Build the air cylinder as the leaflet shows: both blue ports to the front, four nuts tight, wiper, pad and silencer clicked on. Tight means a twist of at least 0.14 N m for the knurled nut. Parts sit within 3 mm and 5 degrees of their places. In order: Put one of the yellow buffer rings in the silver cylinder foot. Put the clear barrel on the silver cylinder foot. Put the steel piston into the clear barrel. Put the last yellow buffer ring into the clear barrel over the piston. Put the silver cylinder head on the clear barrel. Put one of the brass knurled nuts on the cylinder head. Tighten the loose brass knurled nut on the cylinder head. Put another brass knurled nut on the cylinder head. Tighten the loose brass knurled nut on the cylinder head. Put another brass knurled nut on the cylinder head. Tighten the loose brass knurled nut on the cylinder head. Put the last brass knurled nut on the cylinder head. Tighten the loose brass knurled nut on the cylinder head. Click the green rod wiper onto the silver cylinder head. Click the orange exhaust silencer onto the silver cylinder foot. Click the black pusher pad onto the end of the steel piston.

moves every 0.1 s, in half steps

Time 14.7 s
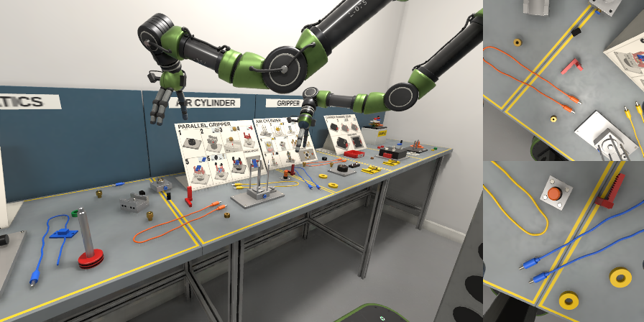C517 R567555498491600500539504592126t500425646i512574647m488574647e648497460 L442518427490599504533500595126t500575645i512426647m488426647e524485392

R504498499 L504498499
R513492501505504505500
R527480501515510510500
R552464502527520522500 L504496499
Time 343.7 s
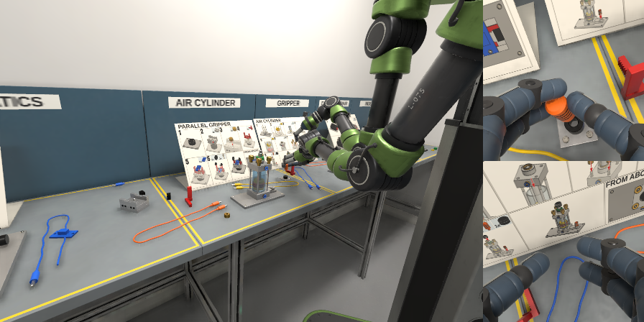C517 R578554537480580556594500534023t500480646i512519647m488520647e613548435 L555577499454557568589529536005t500511644i512494644m488484647e578539369

hold
hold
hold
R518500512497516503500t500492500i500508500m500507500 L500490477498494501500
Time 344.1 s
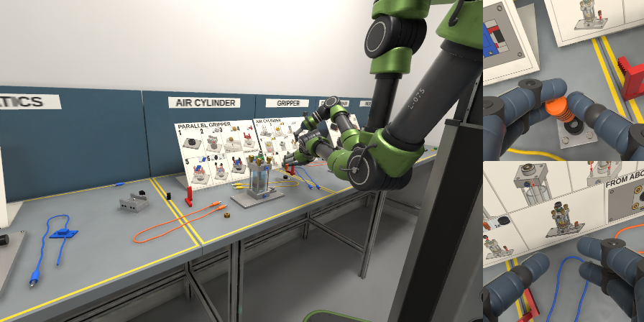C517 R578554537480580556594500533023t500480646i512519647m488520647e613548435 L555577499453557568588530536005t500511644i512494644m488484647e578539369

R535504528491532507500t500489500i500511500m500510500 L500478454498490501500
R557508549486554510500 L490460428497486503500
R575510562481568514500 L479444410495482504500
R589514575480582516500 L465442396493476504500i500499500m500516494
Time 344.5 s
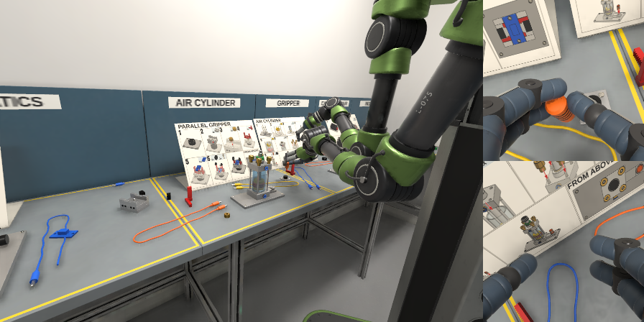C517 R587556545491584553600507505043t500469646i512530647m488529647e613548437 L553571488448558563585532541005t500511644i512494644m488484647e579542362

R598516583478588517500 L453452389493472506500t500491496i500501500m500517493
R601518586476590517500 L439480386491466507500t500489495i500502499m500518492
R601518588476588517500 L432508388489462507500t500488495m500519492
R604518590473578516500 L430534395489462507500i500502499
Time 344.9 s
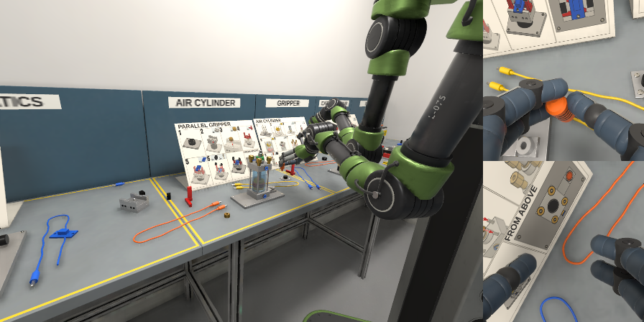C517 R603559558506591541589514457044t500469646i512530647m488530647e613547447 L543569471436559550576536554004t500511644i512495644m488484646e580546351

R604520592473568516500 L431546407489464507500
R604522592473560516500 L444548424491470507500
R604524590474554518500 L458540445493476506500t500491497i500499501m500518493
R602530590473552516500 L476526465t500493498i500497501m500516494
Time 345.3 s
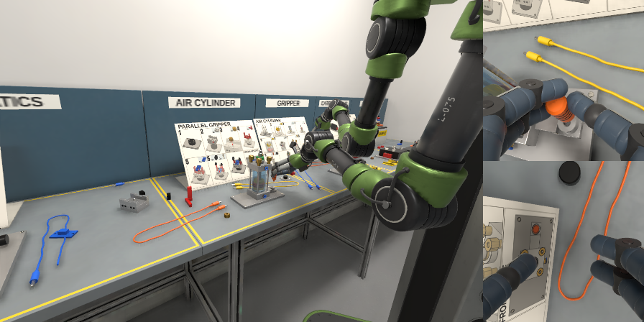C517 R620563573508597524569512428044t500469646i512530647m488530647e616544464 L534576459428559536565541563004t500511644i512494644m488484646e581547344

R599536589473550516500 L488514480
R590548585473548516500 Lt500493497m500515494
R577558576475548515500 L499500496500498500500t500493497
R555558557479544514500 Li500498501
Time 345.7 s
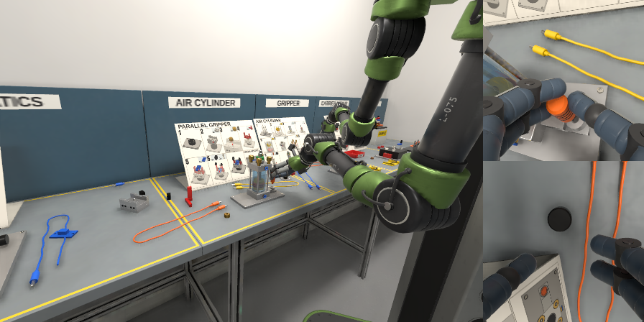C517 R634571586504600507546505411044t500469646i512530647m488530647e622536481 L533577458427559534564542565005t500512645i512493644m488484646e581547343

R536552540482538511500 Lm500514495
R518534520489524507500 Lt500494498
R507518509
hold
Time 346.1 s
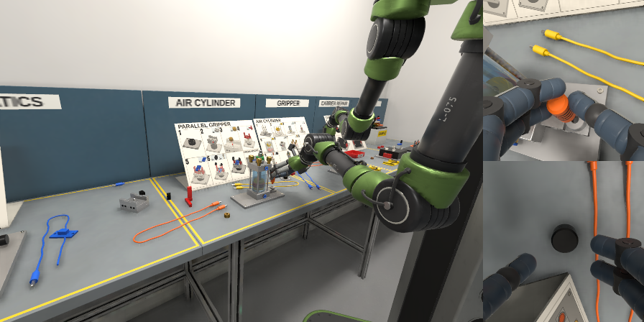C517 R637577590500600500534500406044t500469646i512530647m488530647e625531488 L533577458427559534564542565006t500512645i512493644m488485646e581547343

R499500498500502500500
hold
R501498498
L501500498
L501504498506500498500
L501510496512500497500
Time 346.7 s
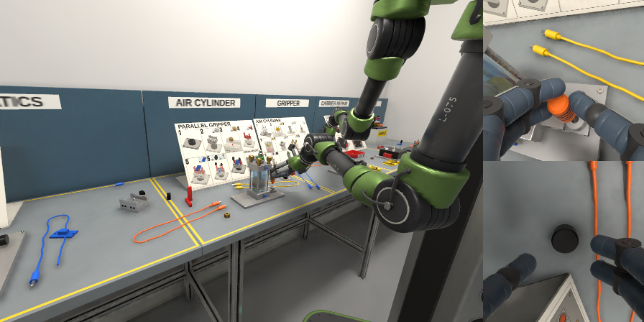C517 R637577590500600500533500406044t500469646i512530647m488530647e624531488 L533577458427559534564542565006t500512645i512493645m488485646e581547343

L500516494512500497500t500492496
L501520496
L501522496
L501522498t500491497i500501500m500515494
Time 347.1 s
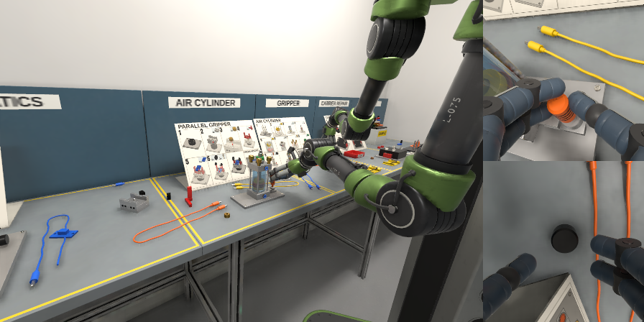C517 R637577590500600500533500406044t500469646i512530647m488530647e624531488 L533580457427558537564538567006t500512645i512493645m488485646e581547341

L501520498t500489496i500502499m500516493
L501520498i500503499m500517493
L501514498t500488495
hold
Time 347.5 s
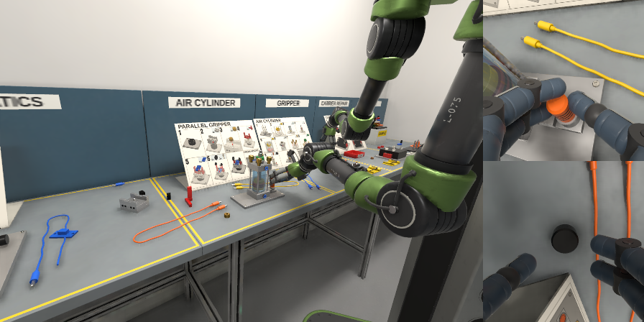C517 R637577590500600500533500406044t500469646i512530647m488530647e624531488 L533583457427558537564537567005t500511645i512493644m488485646e581547340

hold
hold
L501500498t500490496m500517493
L501494496
hold
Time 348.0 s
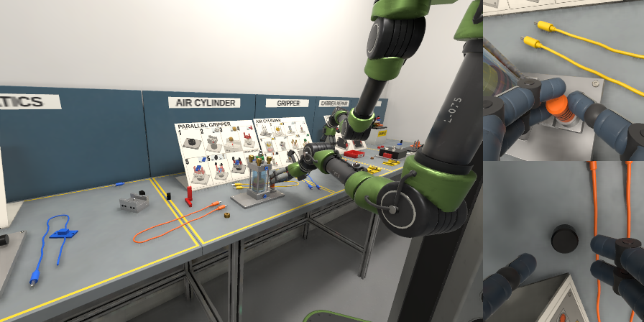C517 R637577590500600500533500406044t500469646i512530647m488530647e624531488 L533583457427558537564537567005t500511645i512493644m488485646e581547340

hold
Lt500494498i500498501m500514495
L501496498
Lt500494498m500513495
hold
Lt500495498m500509496
Lt500498499i500499500m500503499
L501498498t500501500m500499500
L501500498t500502500i500498500m500498500
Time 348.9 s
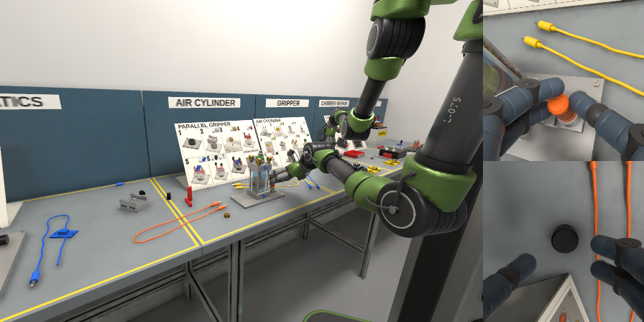C517 R637577590500600500533500406044t500469646i512530647m488530647e624531488 L533582457428558537564537567009t500514646i512492645m488483647e581547340

L502498499t500503500i500497500m500497500
L504478501t500504500i500495500m500496500
L507456502t500505500i500493501m500496500
L509438504i500493501m500498500
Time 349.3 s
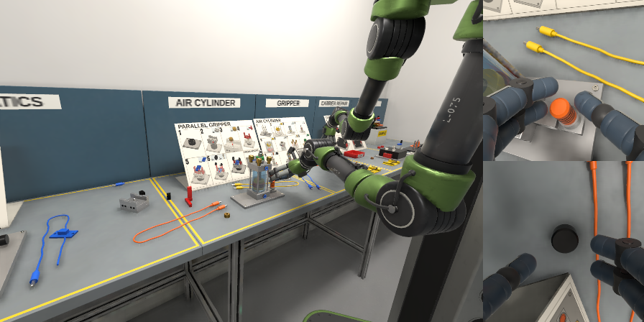C517 R637577590500600500533500406044t500469646i512530647m488530647e624531488 L533579458428558537564537567018t500518646i512486645m488479647e581547341

L509438504i500494501m500501500
L509454502
Li500498501
hold
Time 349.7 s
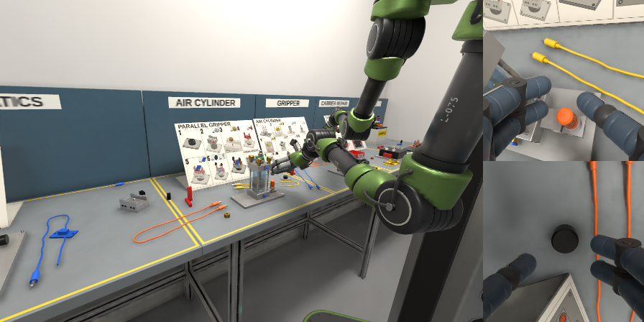C517 R637577590500600500533500406044t500469646i512530647m488530647e624531488 L535572458428558537564537567021t500520646i512481646m488481647e581547342

hold
hold
hold
R500512500
R500524500
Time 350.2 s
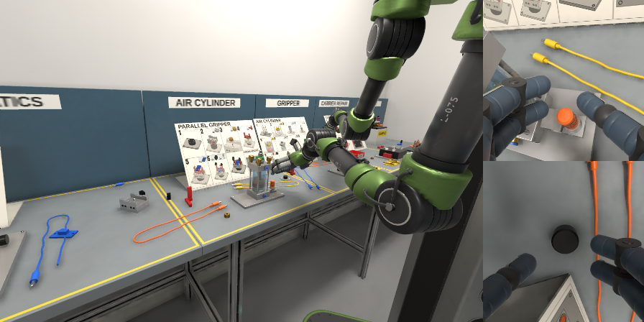C517 R637578590500600500533500406044t500469646i512530647m488530647e624531488 L535572458427558537564537567021t500520646i512481647m488481647e581547342

R500532500
R499532498
R499522498
hold
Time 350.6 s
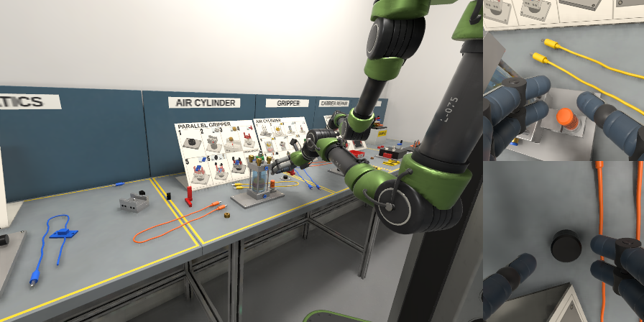C517 R636583590500600500533500406044t500469646i512530647m488530647e624531488 L535572458427558537564537567021t500520646i512481647m488481647e581547342

R501504498
hold
hold
hold
R495518495
